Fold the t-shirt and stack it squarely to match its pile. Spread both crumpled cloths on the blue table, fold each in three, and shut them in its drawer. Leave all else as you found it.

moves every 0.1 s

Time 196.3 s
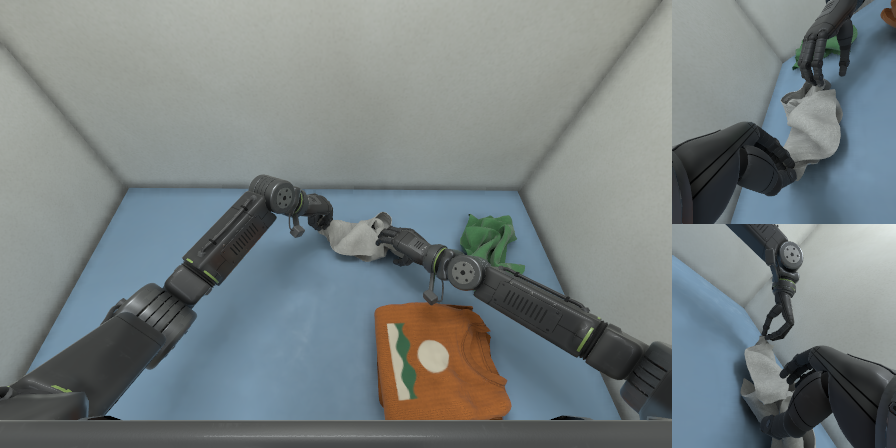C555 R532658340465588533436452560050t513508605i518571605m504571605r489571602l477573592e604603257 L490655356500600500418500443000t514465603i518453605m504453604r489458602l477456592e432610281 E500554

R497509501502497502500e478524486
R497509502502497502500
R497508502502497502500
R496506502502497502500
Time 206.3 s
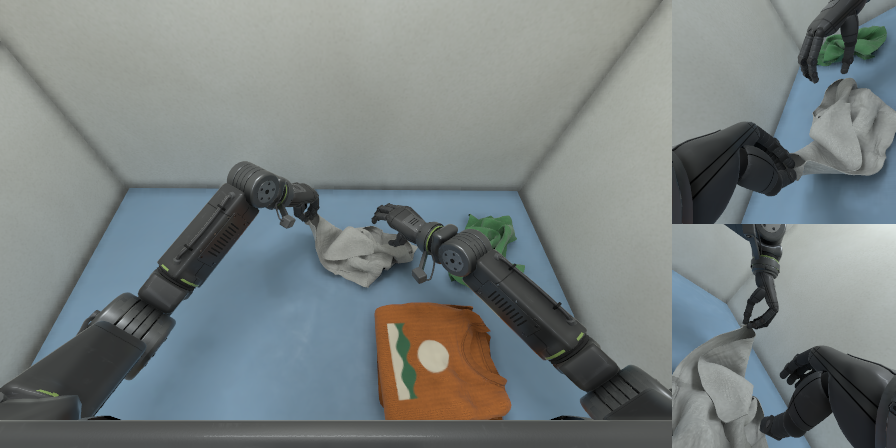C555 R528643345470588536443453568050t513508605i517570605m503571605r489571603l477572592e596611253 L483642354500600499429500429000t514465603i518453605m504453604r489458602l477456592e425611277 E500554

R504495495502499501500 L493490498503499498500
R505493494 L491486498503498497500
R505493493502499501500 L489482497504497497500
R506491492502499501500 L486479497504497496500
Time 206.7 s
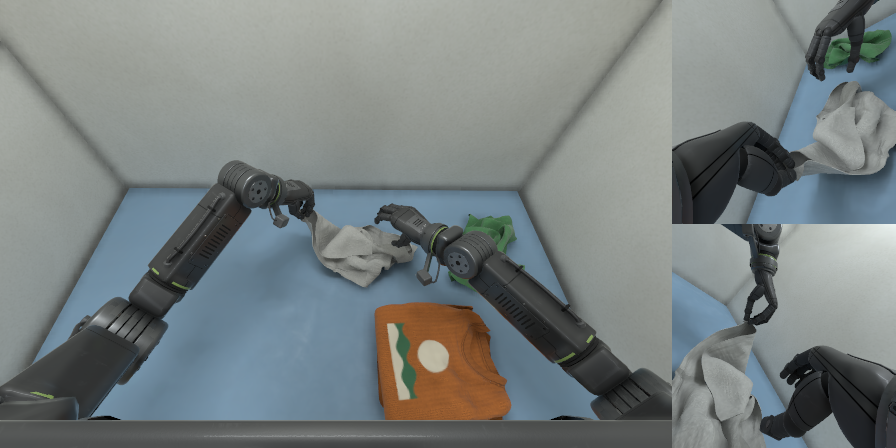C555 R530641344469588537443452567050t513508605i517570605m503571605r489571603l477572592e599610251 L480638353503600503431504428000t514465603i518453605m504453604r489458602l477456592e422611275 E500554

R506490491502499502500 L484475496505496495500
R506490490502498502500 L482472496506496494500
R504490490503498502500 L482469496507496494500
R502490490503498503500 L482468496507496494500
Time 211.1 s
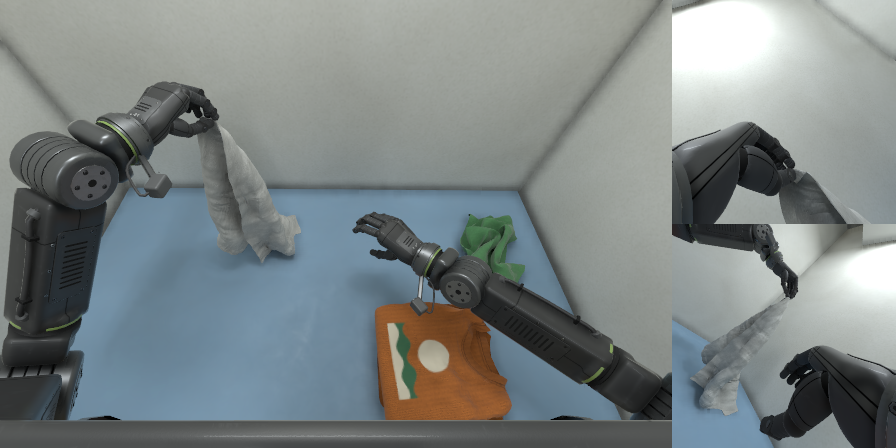C555 R516629330446571546446429545050t513508605i517570605m503571605r489571603l477572592e606605249 L450572350530571564470571436000t513465603i518453605m504453605r489458602l477456592e403608259 E500554

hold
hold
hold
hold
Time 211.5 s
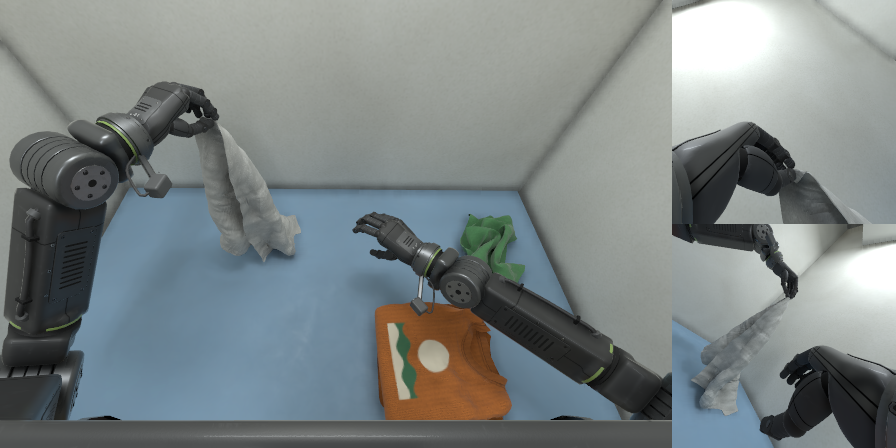C555 R516629330446571546446429545050t513508605i517570605m503571605r489571603l477572592e606605249 L450572350530571564470571436000t513465603i518453605m504453605r489458602l477456592e403608259 E500554

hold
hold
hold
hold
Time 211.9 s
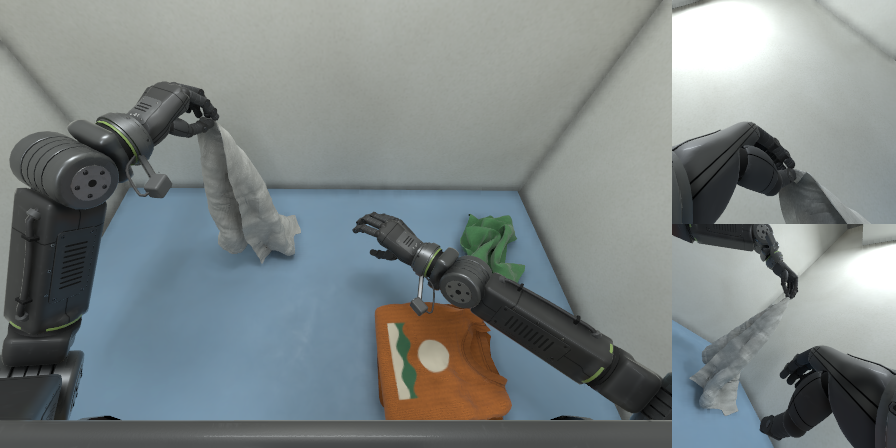C555 R516629330446571546446429545050t513508605i517570605m503571605r489571603l477572592e606605249 L450572350530571564470571436000t513465603i518453605m504453605r489458602l477456592e403608259 E500554

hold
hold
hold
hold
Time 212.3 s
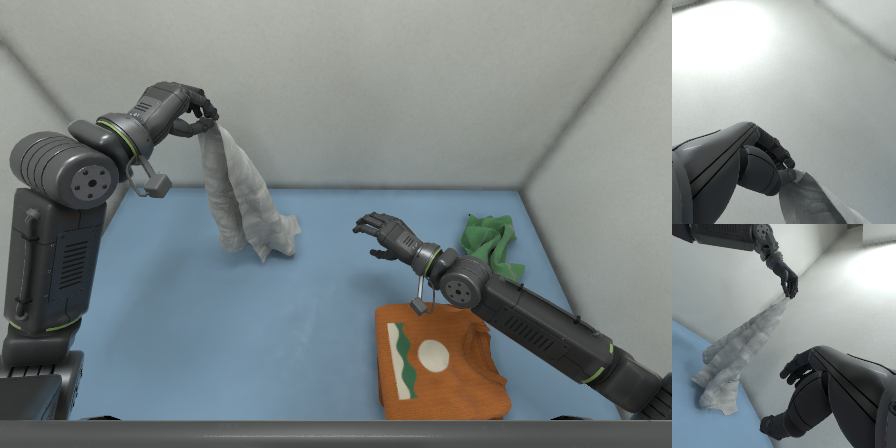C555 R516629330446571546446429545050t513508605i517570605m503571605r489571603l477572592e606605249 L450572350530571564470571436000t513465603i518453605m504453605r489458602l477456592e403608259 E500554

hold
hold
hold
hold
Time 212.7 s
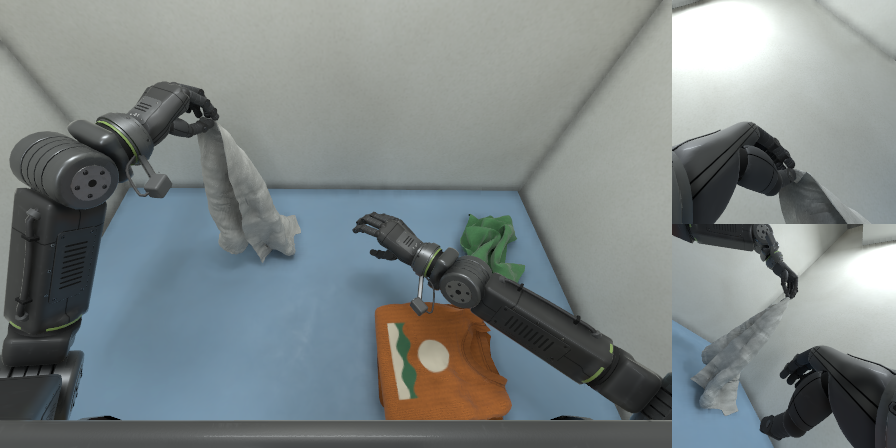C555 R516629330446571546446429545050t513508605i517570605m503571605r489571603l477572592e606605249 L450572350530571564470571436000t513465603i518453605m504453605r489458602l477456592e403608259 E500554

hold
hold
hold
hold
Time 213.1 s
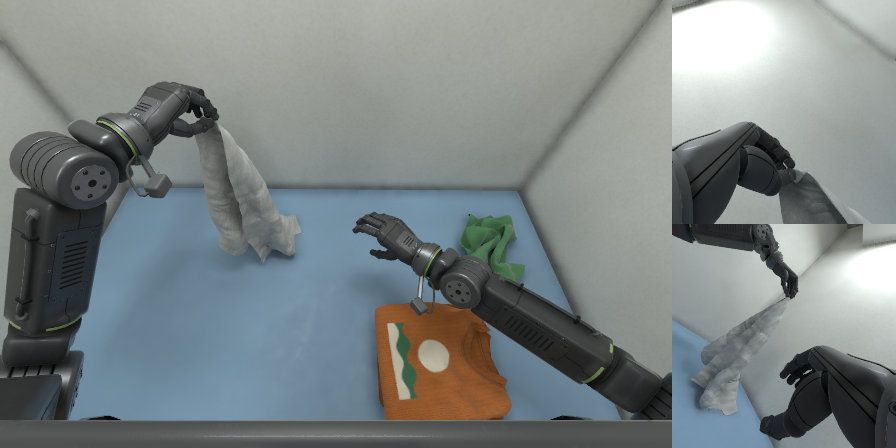C555 R516629330446571546446429545050t513508605i517570605m503571605r489571603l477572592e606605249 L450572350530571564470571436000t513465603i518453605m504453605r489458602l477456592e403608259 E500554

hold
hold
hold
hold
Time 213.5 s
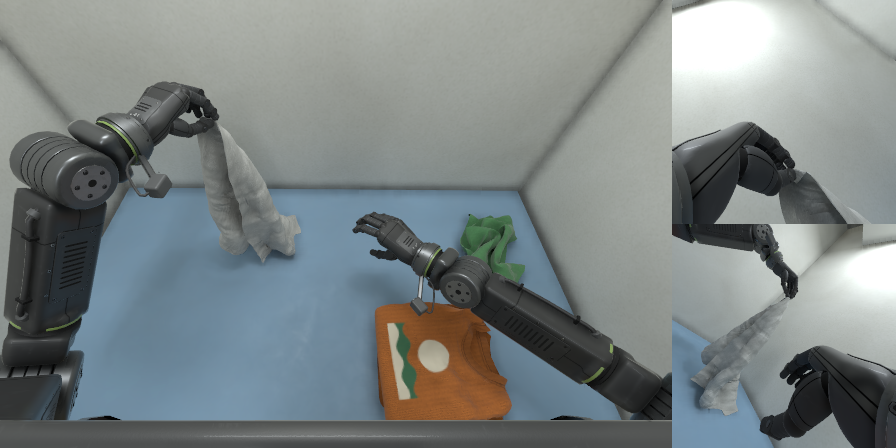C555 R516629330446571546446429545050t513508605i517570605m503571605r489571603l477572592e606605249 L450572350530571564470571436000t513465603i518453605m504453605r489458602l477456592e403608259 E500554

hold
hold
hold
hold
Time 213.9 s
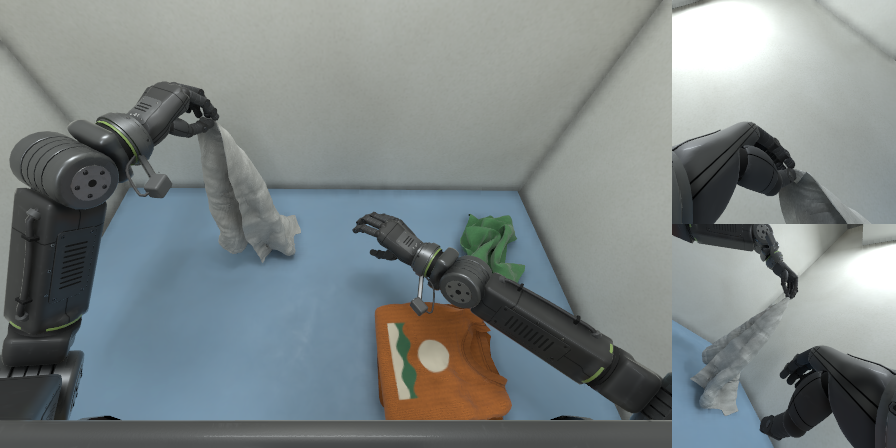C555 R516629330446571546446429545050t513508605i517570605m503571605r489571603l477572592e606605249 L450572350530571564470571436000t513465603i518453605m504453605r489458602l477456592e403608259 E500554

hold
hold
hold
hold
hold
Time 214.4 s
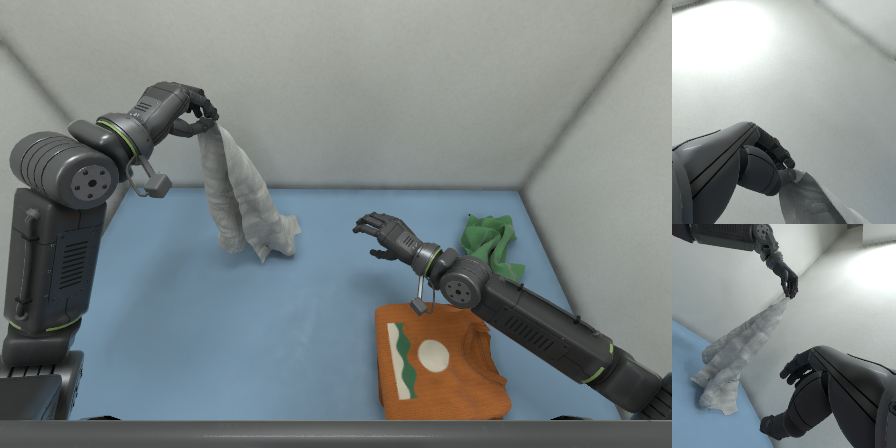C555 R516629330446571546446429545050t513508605i517570605m503571605r489571603l477572592e606605249 L450572350530571564470571436000t513465603i518453605m504453605r489458602l477456592e403608259 E500554

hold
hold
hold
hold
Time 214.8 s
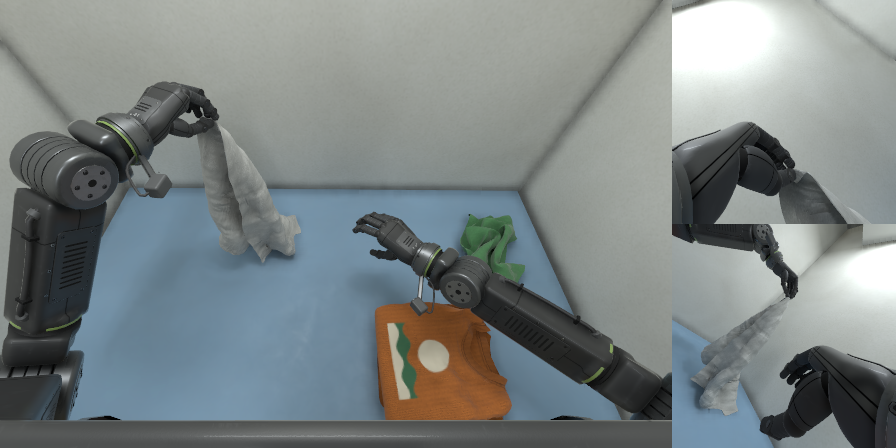C555 R516629330446571546446429545050t513508605i517570605m503571605r489571603l477572592e606605249 L450572350530571564470571436000t513465603i518453605m504453605r489458602l477456592e403608259 E500554

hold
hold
Ri500499500
R496501498500500499500t500501500r500496500l500496500
R492502497501500498500t500506500i500497500m500499500
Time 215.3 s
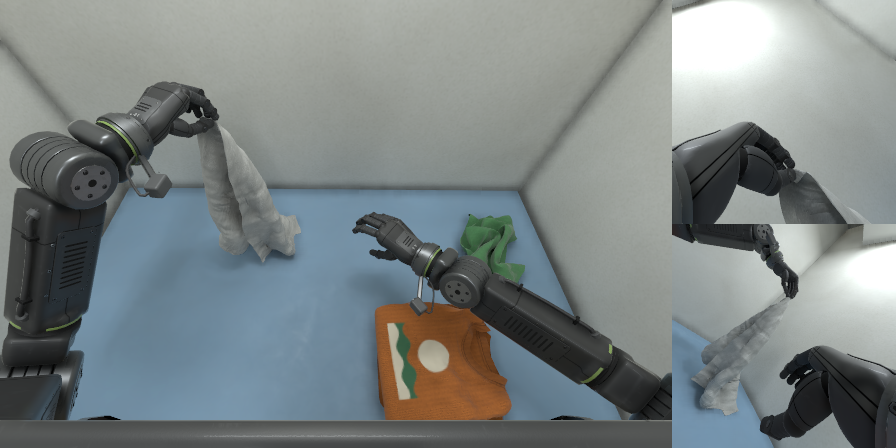C555 R515630330446571546445430545050t513508605i517570605m503571605r489569603l477570592e605605249 L450572350530571564470571436000t513465603i518453605m504453605r489458602l477456592e403608259 E500554

R487503496501499496500t500502500m500498500r500498500l500499500
R484504496502499495500t500502500m500499500r500499500l500499500
R481506496502499493500t500507499i500495500m500497500
R478508496503500492500t500501500i500499500m500500501l500499500
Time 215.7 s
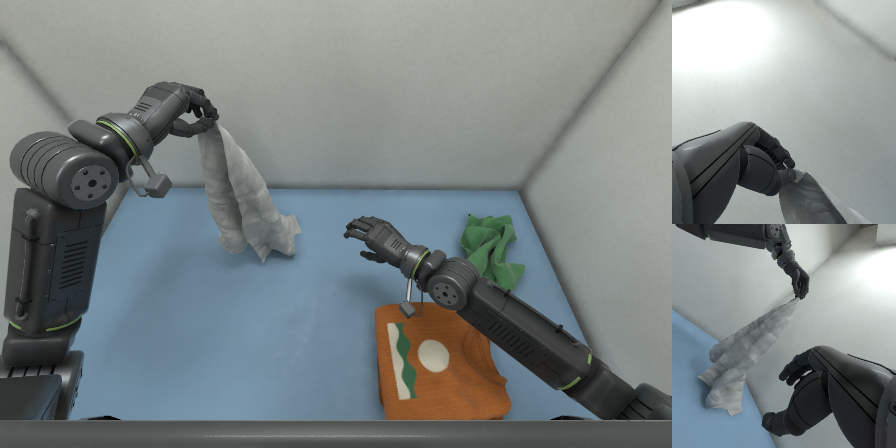C555 R511631329449573546442432544044t513512605i517567605m503569605r489568603l477569592e600610247 L450572350530571564470571436000t513465603i518453605m504453605r489458602l477456592e403608259 E500554

R475508496503500491500t500506499i500496500m500498500
R472509495503499490500t500498500i500501500m500498500
R469510495503499489500t500498500
R467512495504498488500
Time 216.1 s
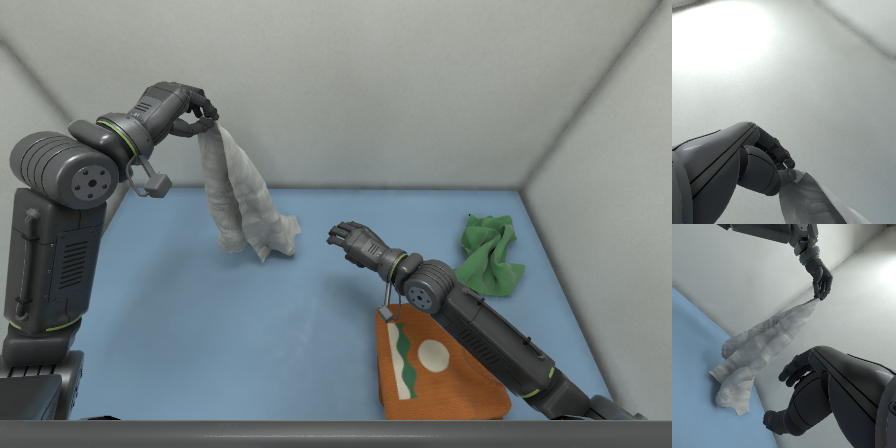C555 R501635328458577549433438540040t513513604i517566605m503567605r489567603l477569592e589618245 L450572350530571564470571436000t513465603i518453605m504453605r489458602l477456592e403608259 E500554

R464514495504498486500e455520495
R462515495505498485500i500501500
R460516495505498484500
R459517495505498483500
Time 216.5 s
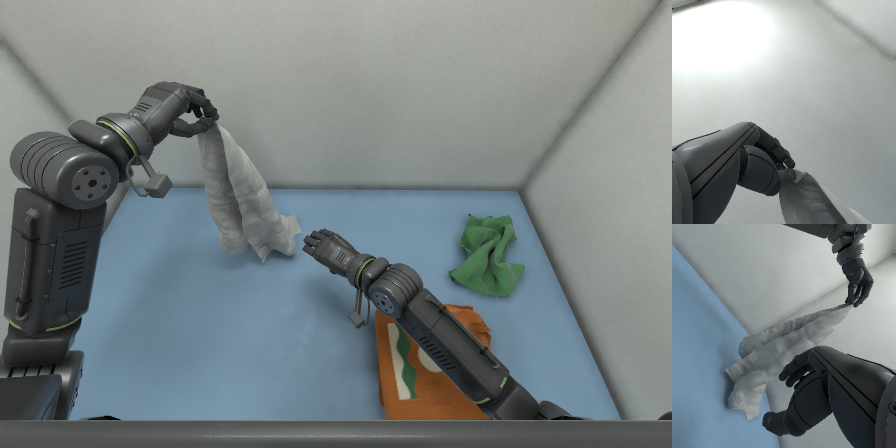C555 R489640327470580552423448536042t513512604i517567605m503567605r489567603l477569592e574624243 L450572350530571564470571436000t513465603i518453605m504453605r489458602l477456592e404608259 E500554

R459518496505498482500
R459518497506498482500
R461518497506498482500
R462518497506498482500
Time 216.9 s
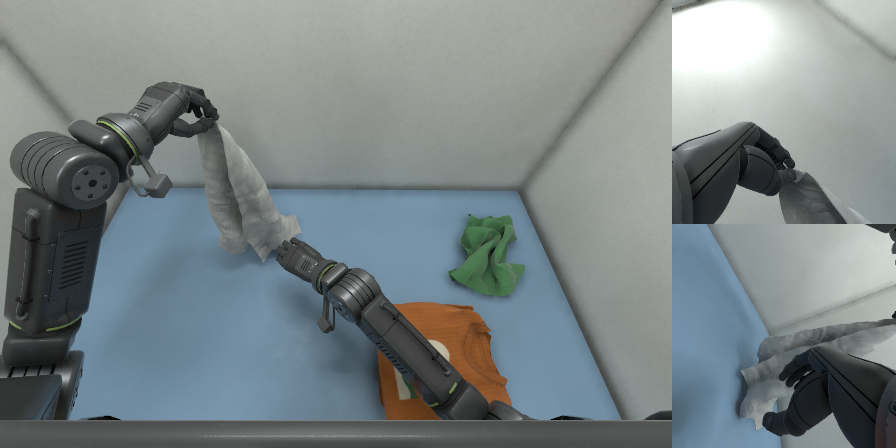C555 R477647326485581557413462531042t513512604i517567605m503567605r489567603l477569592e559627244 L450572350530571564470571436000t513465603i518453605m504453605r489458602l477456592e404608259 E500554

R463519498506498482500
R464519498505498483500e461497508
R465520500504497486500e472495519
R467521502503495489500e482493530
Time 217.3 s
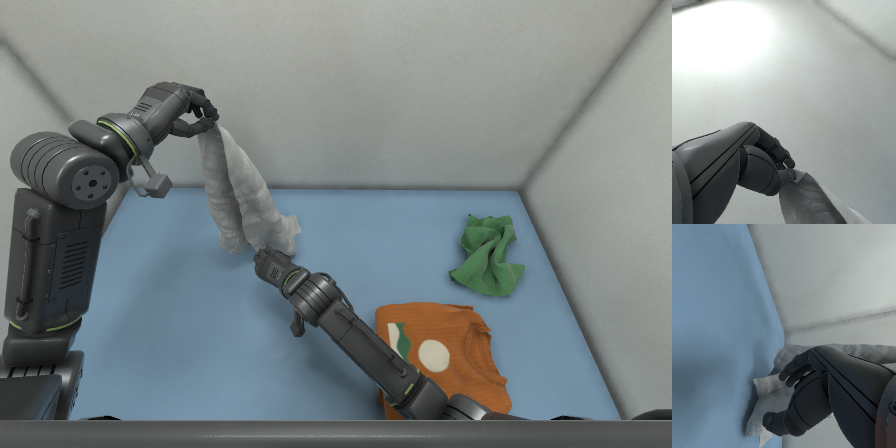C555 R465653326498579561406477527042t513512604i517567605m503567605r489567603l477569592e546626246 L450572350530571564470571436000t513465603i518453605m504453605r489458602l477456592e404608260 E500554

R468522506502494492500e488491539
R469522510501494494500e488487544
R474521513500494495500e488485545
R479519515499494495500e489483542
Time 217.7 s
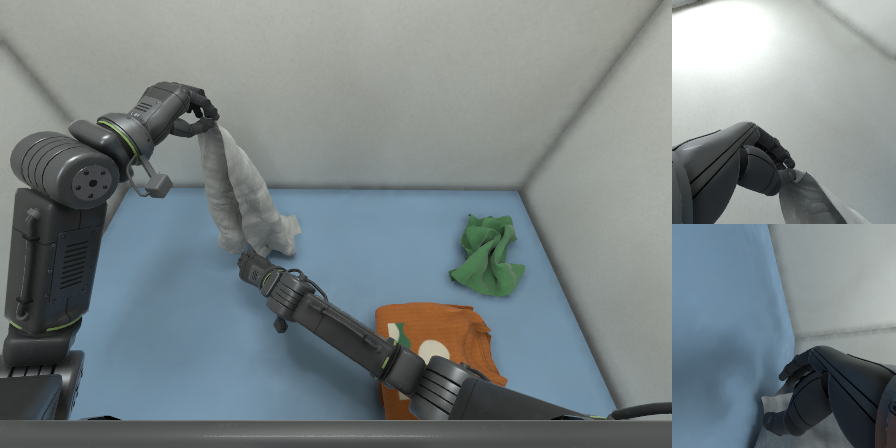C555 R455660330501578562403484521042t513512604i517567605m503567605r489567603l477569592e542623258 L450572350530571564470571436000t513465603i518453605m504453605r489458602l477456592e404608259 E500554

R487516516499495496500e492485536
R494512516500496498500e494486529
R498508515e497488523
R500505515e497489519
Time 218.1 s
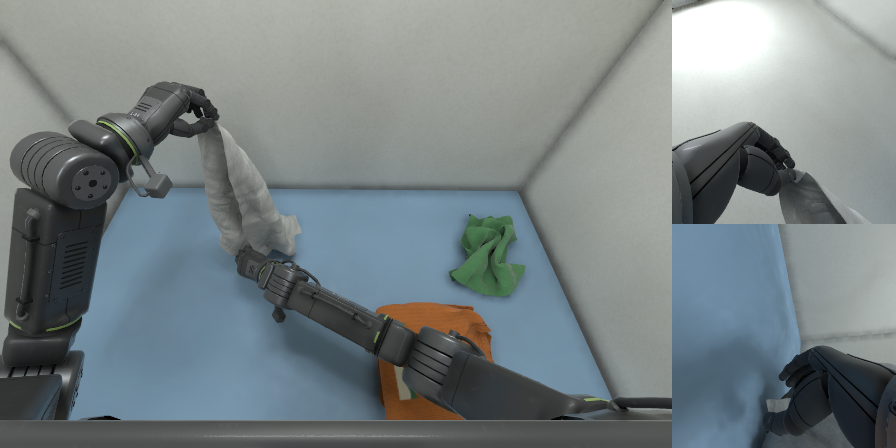C555 R453665335500579562402487517042t513512604i517567605m503567605r489567603l477569592e539618268 L450572350530571564470571436000t513465603i518453605m504453605r489458602l477456592e404608259 E500554

R501504514e497490518
R501503514e496490517
R501503513e497490516
R501502512e496490515
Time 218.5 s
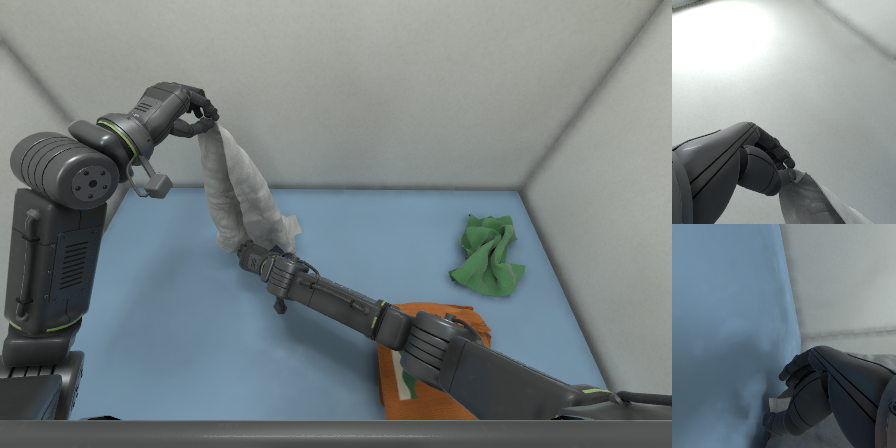C555 R453666339500579562402487517042t513512604i517567605m503567605r489567603l477569592e538615273 L450572350530571564470571436000t513465603i518453605m504453605r489458602l477456592e404608259 E500554

R501501511e497491514
R502500510e497491513
R501500508e498492511
R502499506e498493510
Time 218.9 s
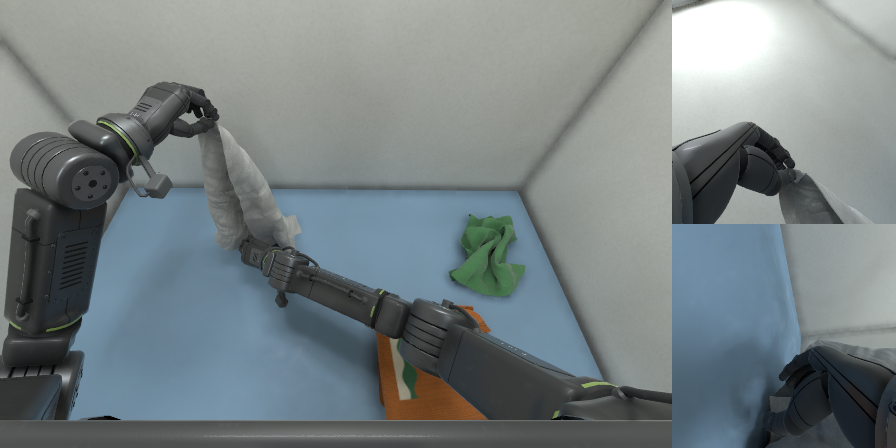C555 R453667343500579562402487517042t513512604i517567605m503567605r489567603l477569592e538613277 L450572350530571564470571436000t513465603i518453605m504453605r489458602l477456592e404608259 E500554

R501499503
hold
hold
hold
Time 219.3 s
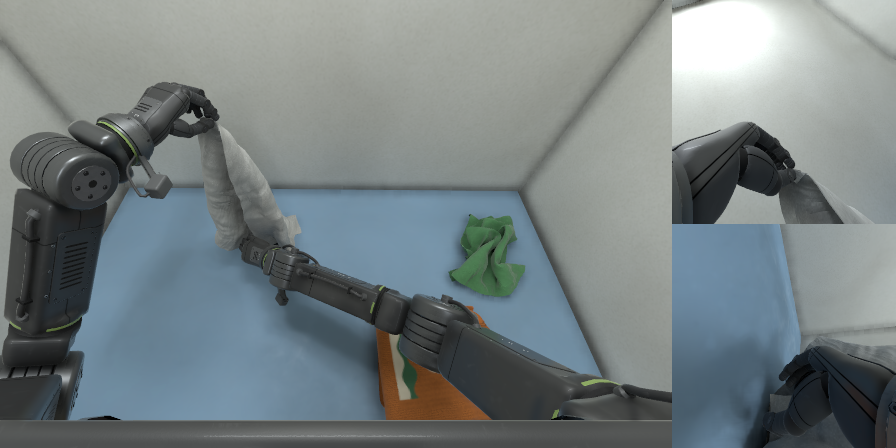C555 R453667344500579562402487517042t513512604i517567605m503567605r489567603l477569592e538612279 L450572350530571564470571436000t513465603i518453605m504453605r489458602l477456592e404608259 E500554

hold
hold
hold
R502500499
hold
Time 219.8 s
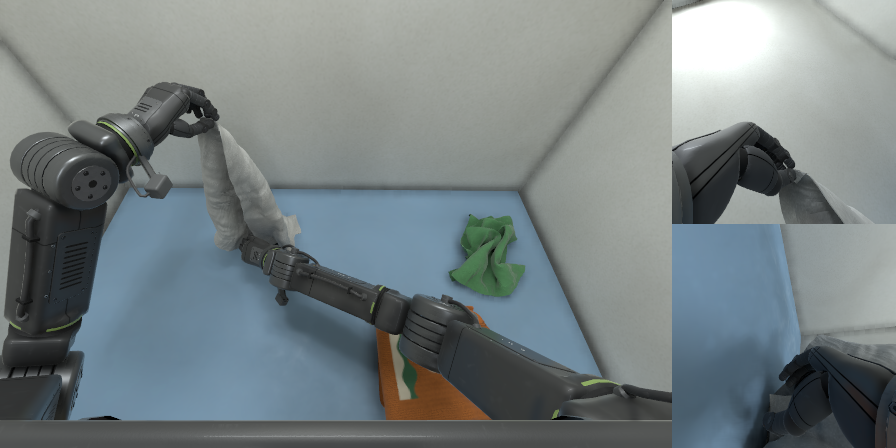C555 R453667344500579562402487517042t513512604i517567605m503567605r489567603l477569592e538612279 L450572350530571564470571436000t513465603i518453605m504453605r489458602l477456592e404608259 E500554

hold
hold
hold
hold
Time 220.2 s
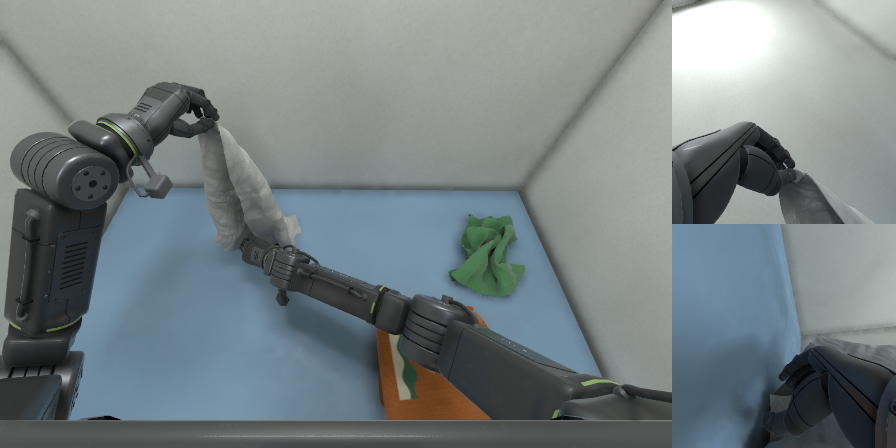C555 R453667344500579562402487517042t513512604i517567605m503567605r489567603l477569592e538612279 L450572350530571564470571436000t513465603i518453605m504453605r489458602l477456592e404608259 E500554

hold
hold
hold
hold
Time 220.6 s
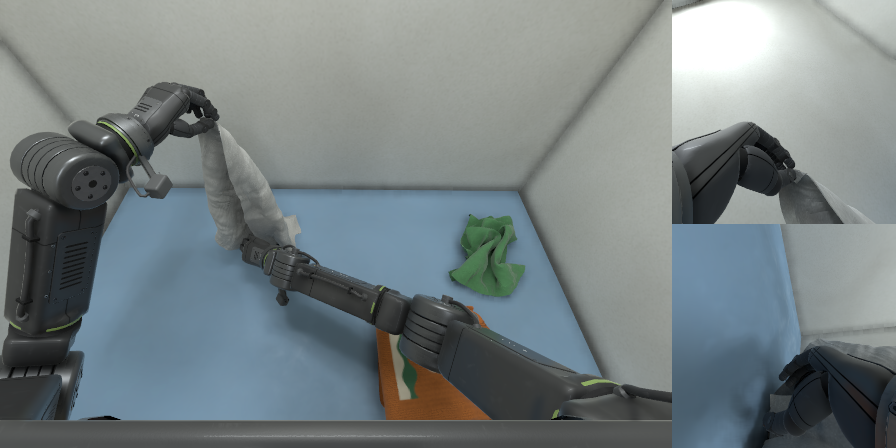C555 R453667344500579562402487517042t513512604i517567605m503567605r489567603l477569592e538612279 L450572350530571564470571436000t513465603i518453605m504453605r489458602l477456592e404608259 E500554

hold
hold
hold
hold
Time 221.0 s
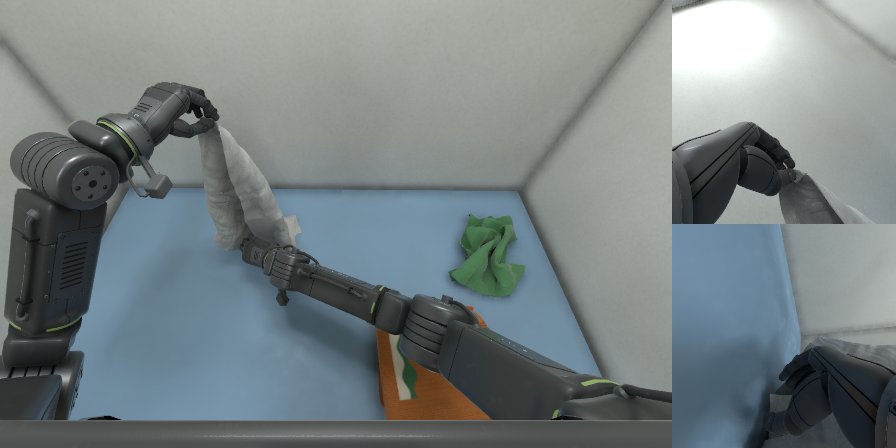C555 R453667344500579562402487517042t513512604i517567605m503567605r489567603l477569592e538612279 L450572350530571564470571436000t513465603i518453605m504453605r489458602l477456592e404608259 E500554

hold
hold
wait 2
R502499501t500502500i500499500m500498500r500498500l500499500
R503499503t500505500i500495500m500495500r500495500l500496500
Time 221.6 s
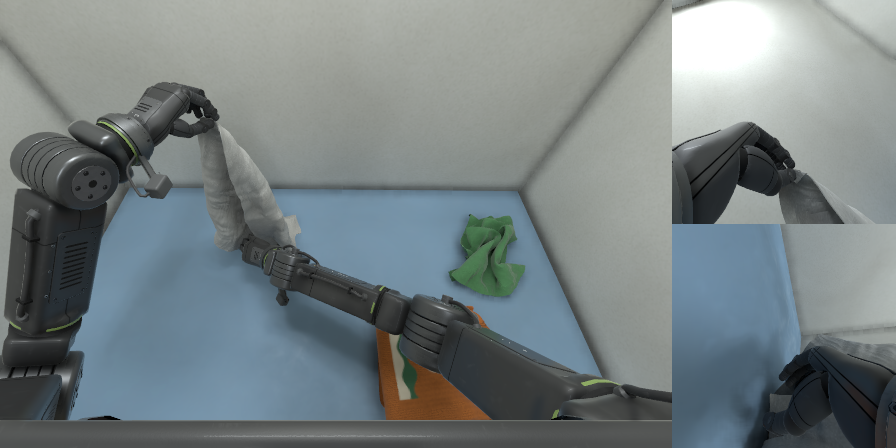C555 R453667344500579562402487517041t513513604i517567605m503566605r489567603l477568592e538612279 L450572350530571564470571436000t513465603i518453605m504453605r489458602l477456592e404608259 E500554

R504500504m500495500r500495500e501494509
R504500505t500504500i500495500m500495500r500494500l500496500e501493511
R504500505t500504500i500496500m500495500r500494500l500496500e501492511
R504500506t500504500i500496500m500495500r500494500l500496500e500493510
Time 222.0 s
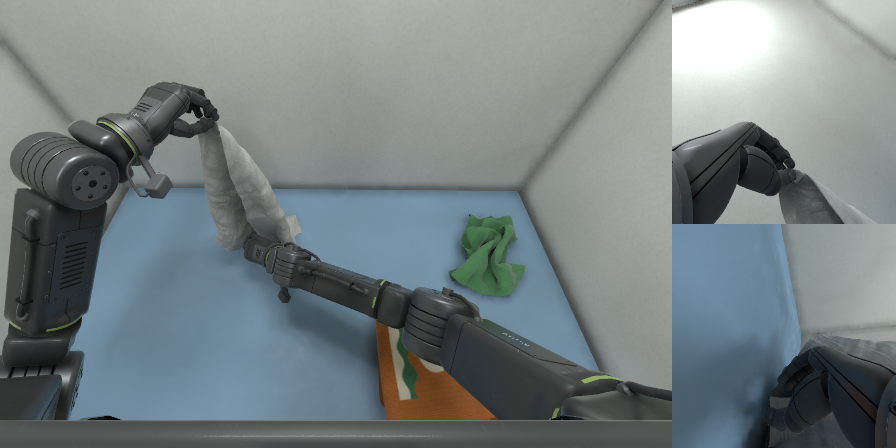C555 R454667346500579562402487517030t513518604i517561605m503560605r489560603l477563592e538610281 L450572350530571564470571436000t513465603i518453605m504453605r489458602l477456592e404608259 E500554

R504500505t500504500i500496500m500495500r500494500l500496500e500493509
R504499505t500504500i500496500m500495500r500494500l500495500
R503499503t500504500i500496500m500495500r500494500l500495500
Rt500504500i500496500m500495500r500494500l500495500
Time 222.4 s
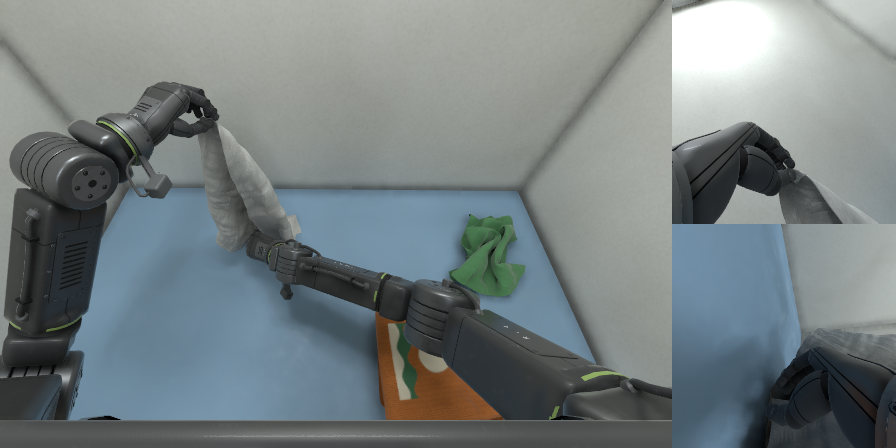C555 R455667348500579562402487517020t513522605i517556605m503554605r489553603l477558592e539608284 L450572350530571564470571436000t513465603i518453605m504453605r489458602l477456592e404608259 E500554

Rt500504500i500496500m500495500r500494499l500494500
Rt500504500i500496500m500495500r500494499l500494500
Rt500505500i500495500m500495500r500494500l500494500
Rt500505500i500495500m500495500r500495500l500494500
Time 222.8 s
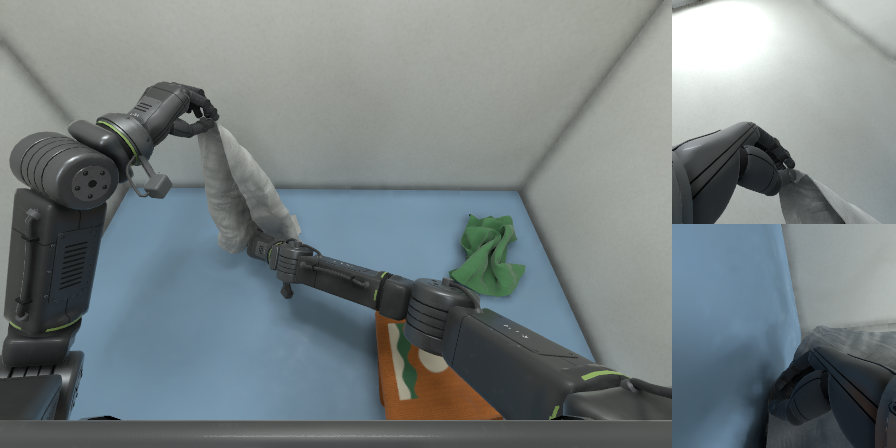C555 R455667348500579562402487517010t513527605i517551605m503548605r489546602l476551592e539608284 L450572350530571564470571436000t513465603i518453605m504453605r489458602l477456592e404608259 E500554

Rt500505500i500495500m500495500r500495500l500494500
Rt500505500i500495500m500494500r500494500l501494500
Rt500505500i500495500m500494500l501494500
Rt500505500i500495500m500494500l501494500
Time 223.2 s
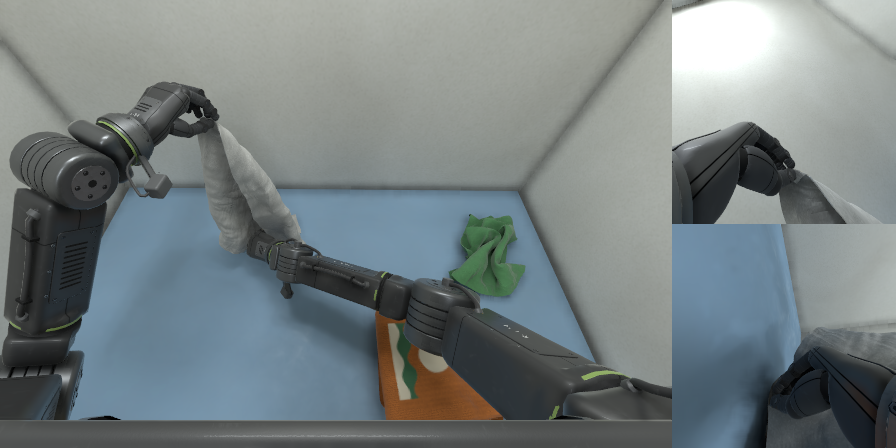C555 R455667348500579562402487517000t513533605i517545606m503541606r489539603l477544592e539608284 L450572350530571564470571436000t513465603i518453605m504453605r489458602l477456592e404608259 E500554

Rt500505500i500495499
Rt500506499i500494498m500498499
Rt500507499
Rt500507497i500497499m500498498
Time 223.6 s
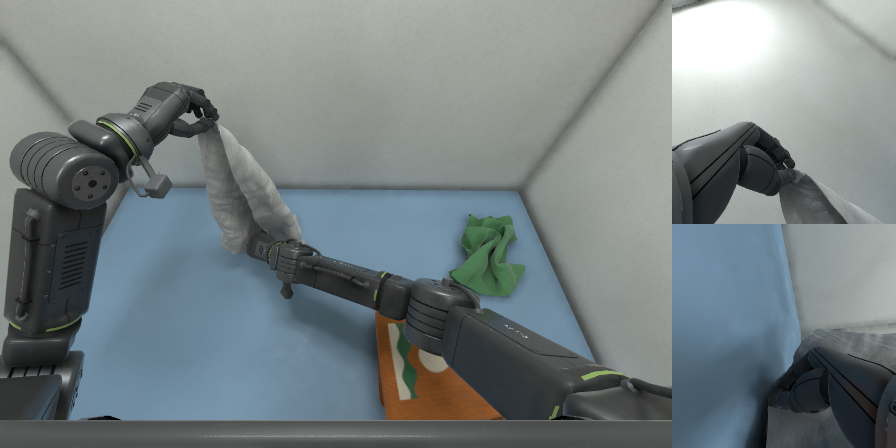C555 R455667348500579562402487517000t513534605i518542605m503539606r489538602l477540592e539608284 L450572350530571564470571436000t513465603i518453605m504453605r489458602l477456592e404608259 E500554

Rt501512495i499494498m500496498
Rt502517493i499491497m501494498
Rm501495497
Ri499490496
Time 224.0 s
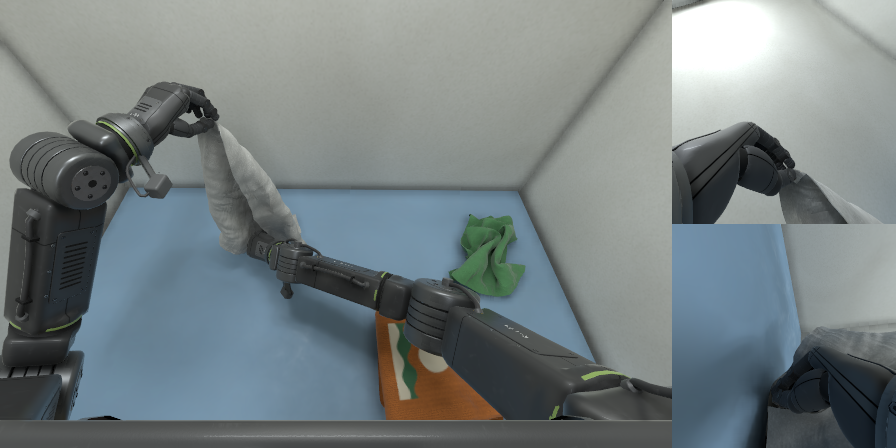C555 R455667348500579562402487517000t513537604i518543606m504538606r489538602l477539592e539608284 L450572350530571564470571436000t513465603i518453605m504453605r489458602l477456592e404608259 E500554

hold
Rt502515494
Ri498490496
hold
hold
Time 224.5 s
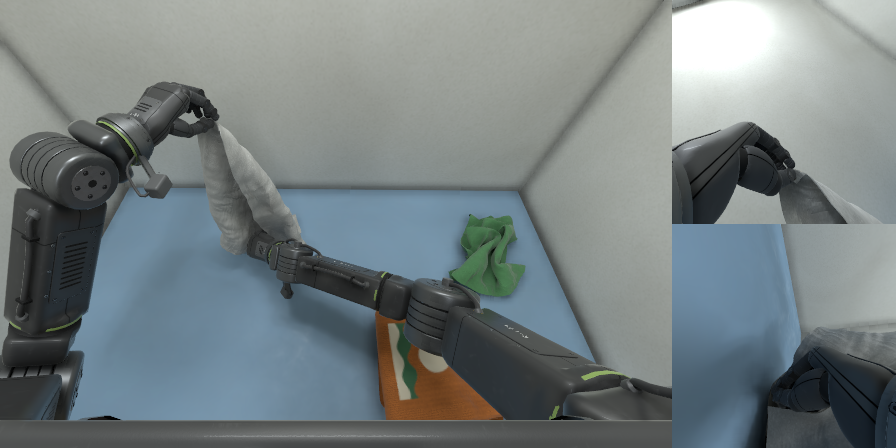C555 R455667348500579562402487517000t513538604i518544606m503538605r489538602l477539592e539608284 L450572350530571564470571436000t513465603i518453605m504453605r489458602l477456592e404608259 E500554

hold
R503497498500501500500
R505493497499502501500t502514494e507499504
R508489496499503502500e514499505
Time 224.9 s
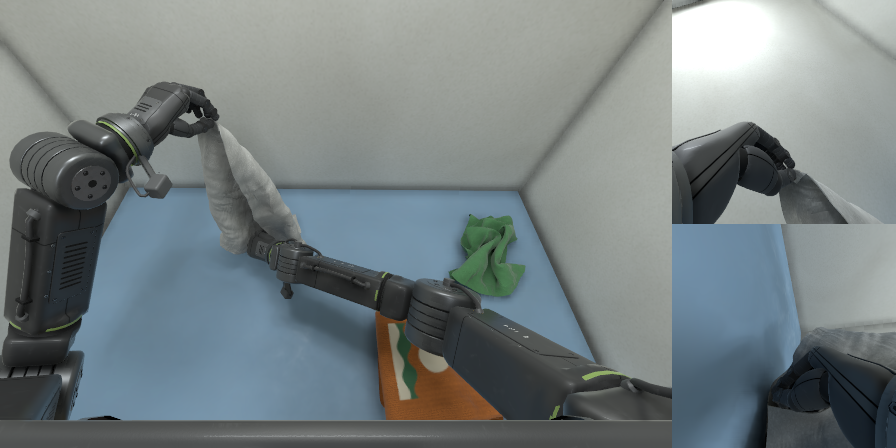C555 R456667348500579562402487517000t513538604i518544606m503538605r489538602l477539592e540608284 L450572350530571564470571436000t513465603i518453605m504453605r489458602l477456592e404608259 E500554

R511485495499504504500e519500504
R513482493499506504500
R515479492499507505500
R516477491499507505500
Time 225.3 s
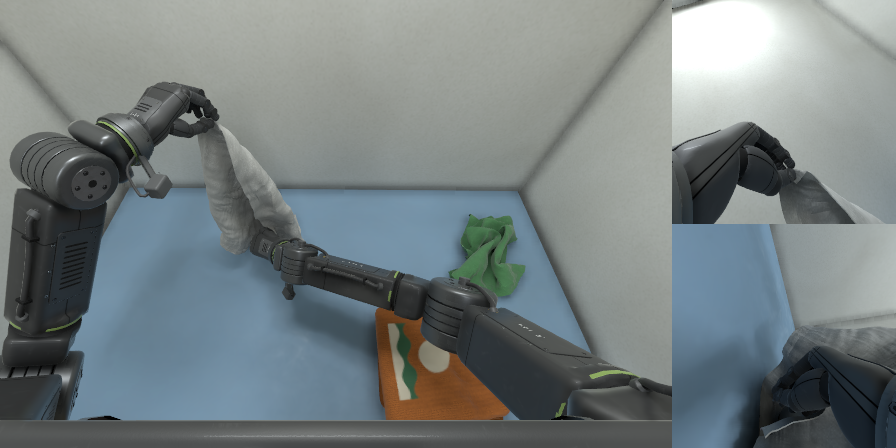C555 R459662346501580560404483523000t513538604i518544606m503538605r489538602l477539592e546609284 L450572350530571564470571436000t513465603i518453605m504453605r489458602l477456592e404608259 E500554

R517477491499507505500
R517476491499507505500
R517477491498507506500
R516476491499507506500
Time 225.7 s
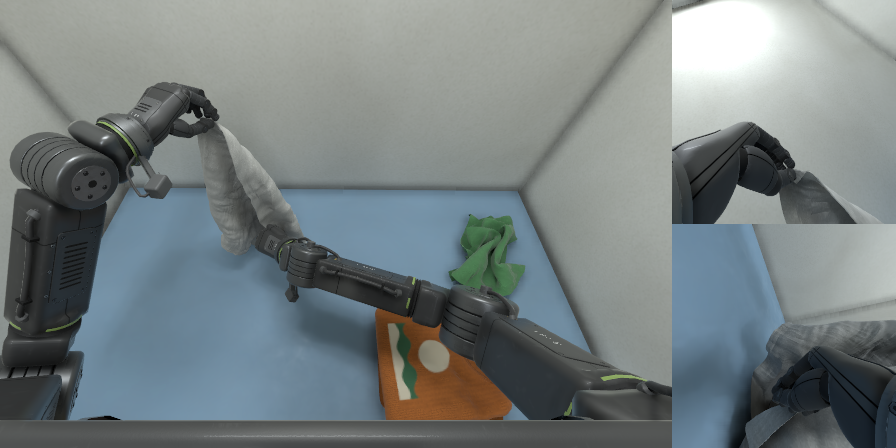C555 R464654343501581559407478531000t513538604i518544606m503538605r489538602l477539592e554611282 L450572350530571564470571436000t513465603i518453605m504453605r489458602l477456592e404608259 E500554

R516477491499507506500
R516479492499507505500
R514481493499506504500
R512484494499505503500
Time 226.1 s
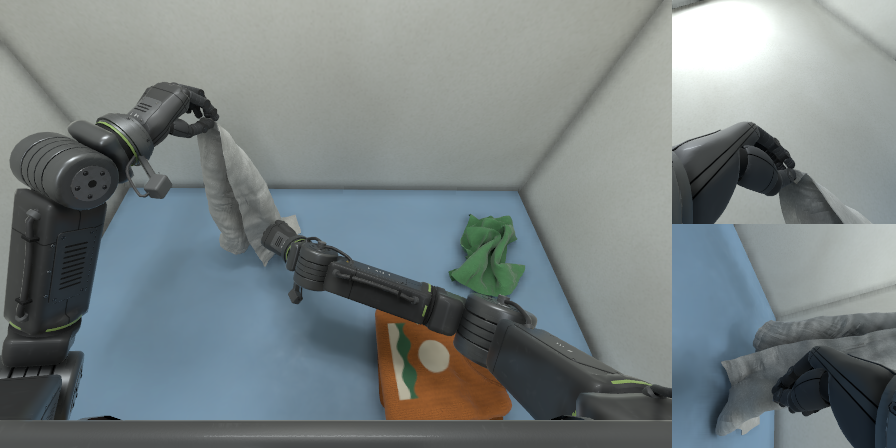C555 R469647341500582558412473538000t513538604i518544606m503538605r489538602l477539592e559613279 L450572350530571564470571436000t513465603i518453605m504453605r489458602l477456592e404608259 E500554

R509488495499504502500
R506492497
R503496498500501501500t500499500i500498499m500504500r500504500l500504500
Rt500498500
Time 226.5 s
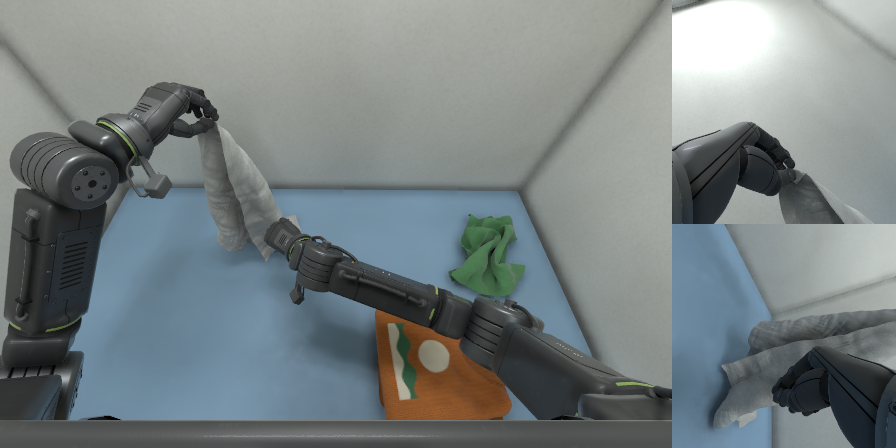C555 R471644340500582557413472541000t513538604i518544606m503539605r489539602l477540592e561614278 L450572350530571564470571436000t513465603i518453605m504453605r489458602l477456592e404608259 E500554

hold
Rt500503499i500496499m500501500
Rt500505498m500499500
hold
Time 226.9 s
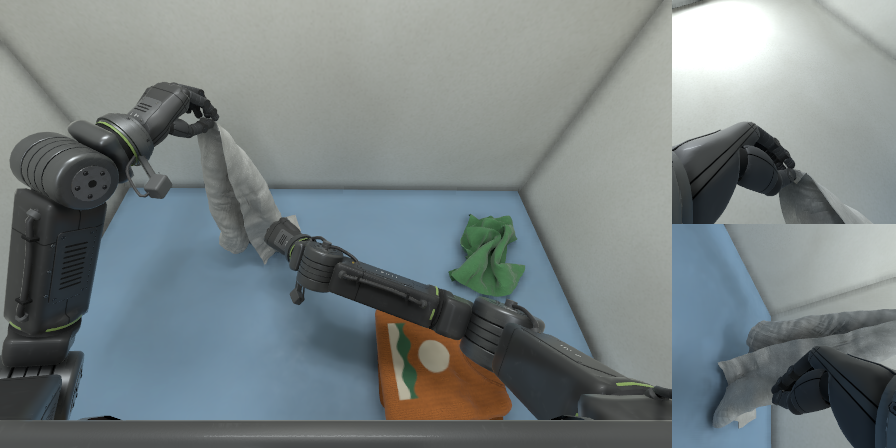C555 R471644340500582557413471541000t513537604i519544606m503542605r489542602l477543592e561614278 L450572350530571564470571436000t513465603i518453605m504453605r489458602l477456592e404608259 E500554

Rt500504499
Rt500503499i499497499
hold
Rt500502499
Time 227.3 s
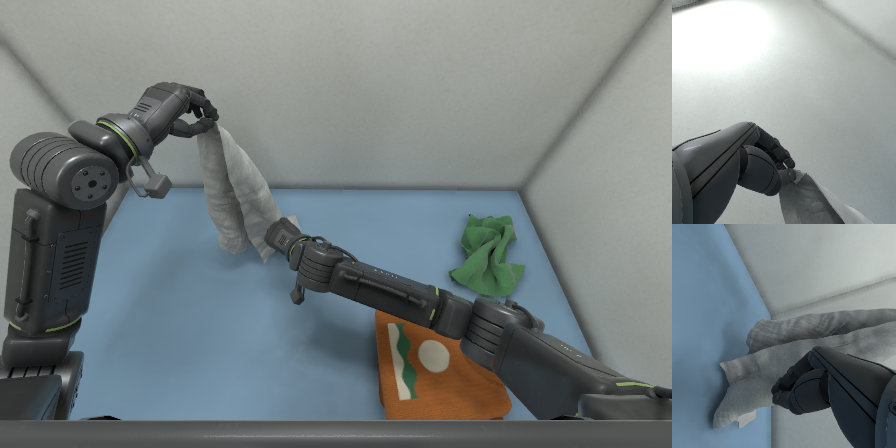C555 R471644340500582557413471541000t512536604i518543606m503541605r489542602l477543592e561614278 L450572350530571564470571436000t513465603i518453605m504453605r489458602l477456592e404608259 E500554

Rt500503499
hold
hold
hold
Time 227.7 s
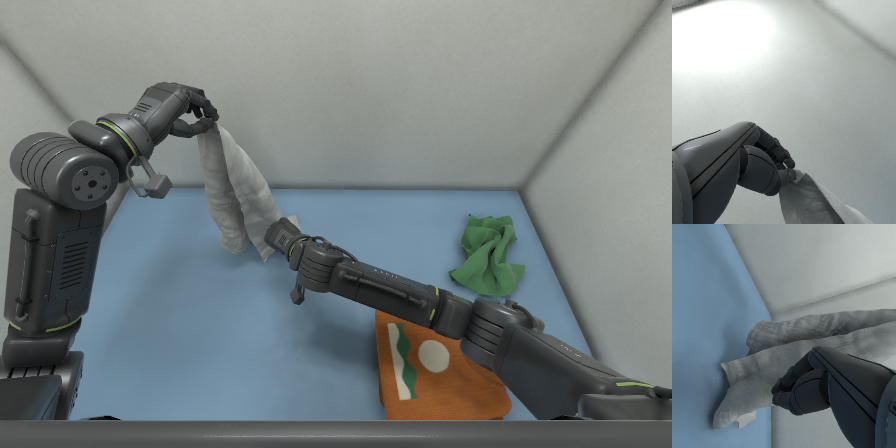C555 R471644340500582557413471541000t512536604i518543606m503541605r489542602l477543592e561614278 L450572350530571564470571436000t513465603i518453605m504453605r489458602l477456592e404608259 E500554

hold
R501500498499501501500t500502499i500499500m500501500r500501500l499501500 L501502500
R502501497497502502500t500495500i500506501m500507501r500507500l500504500 L500505502
R503502496495504503500t500487500i500513500m500512501r500511500l499513500 L499510505499500500500
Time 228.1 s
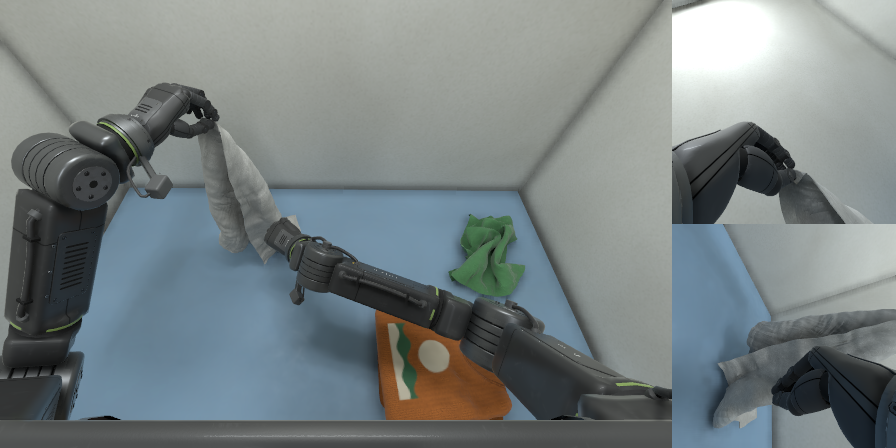C555 R471645340500583556414471542000t512535604i518544606m503542605r489544602l477544592e561614278 L450573350530571564470571436000t513465603i518453605m504453605r489458602l477456592e404609259 E500554

R504502495493506504500t500484500i501515500m500513500r500513500l500515500 L498514507
R504503494491507505500i500513500m500511499r500508500e499502497 L498518509498500501500
R505504493489509505500t500494500i499506499m500508500r500507500l501507499e499503496 L497522511
R505505492489509506500i499502499e499504495 L497524512498500501500
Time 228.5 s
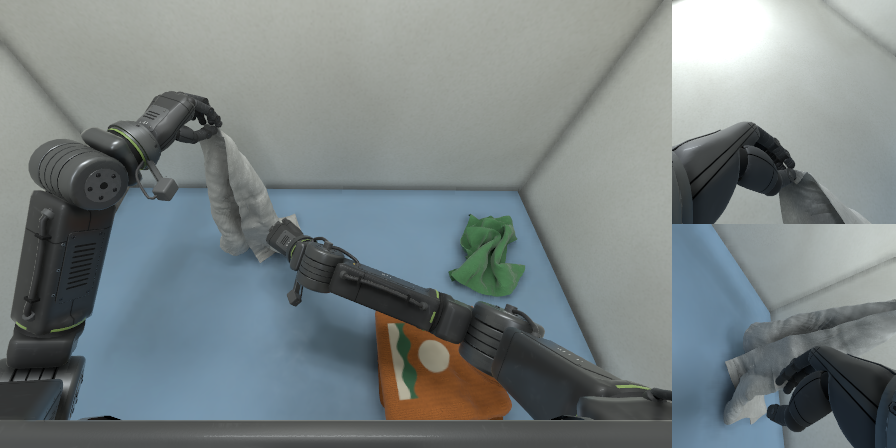C555 R472646338499587549419471550025t512520604i518559606m503557605r489556602l477559592e561615277 L449578353530572563470570435000t513465603i518453605m504453605r489458602l477456592e404609258 E500554

R505505491488510506500m500502500 L497525513498500501500
R505505491488510507500 L496525513498500501500
R506505492488510507500 L496524513498500502500
R506506492488509507500 L496525513
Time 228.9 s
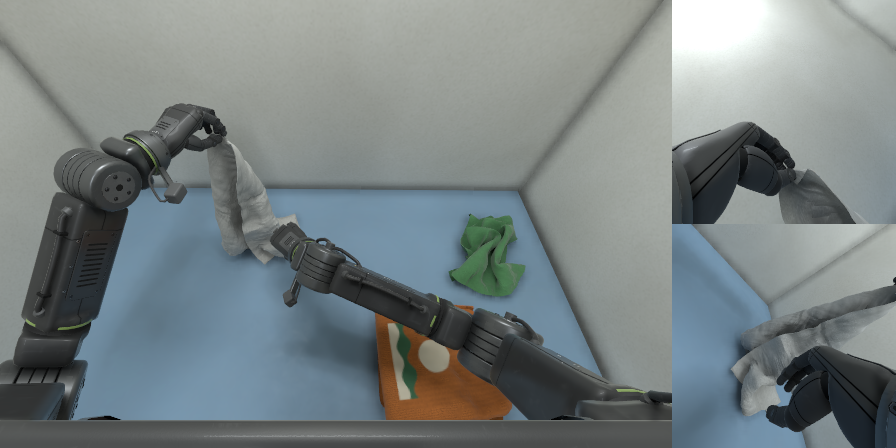C555 R473648335498593537427473563026t512520604i518559605m503559605r489559602l477561591e560616274 L447587358529574561469568433000t513465603i518453605m504453605r489458602l477456592e404610257 E500554

R506506492488509506500 L497524513498500501500
R506505492488509506500 L497525513498500501500
R506505492488510506500 L497524513498500501500
R505505492489509506500 L496522512
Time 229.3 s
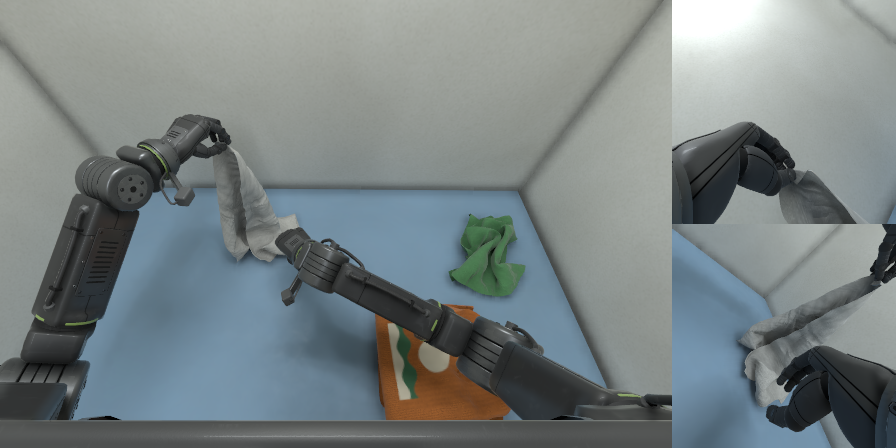C555 R475650332494597524436478573026t512520604i518559605m503559605r489559602l477561591e560618271 L446595362528575560468566432000t513465603i518453605m504453604r489458602l477456592e405610257 E500554

R505504493491508505500 L497520510498500501500
R504503494493506504500 L498516507
R503502496495505503500 L499512505
hold
